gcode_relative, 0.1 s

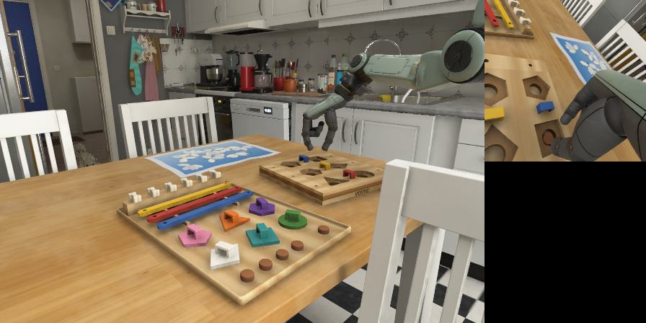R 511 -379 79, 0 0 -100, 99 11 0, 12, tips 19 34 149, 20 78 150, 8 52 89, -13 49 79. Camera 376 633 321, 34 -90 -28, -94 -35 -2

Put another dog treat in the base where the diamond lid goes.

G91 G1 X-2.2 Y12.0 Z4.9 A0.0 B0.0 C1.5 S12.1
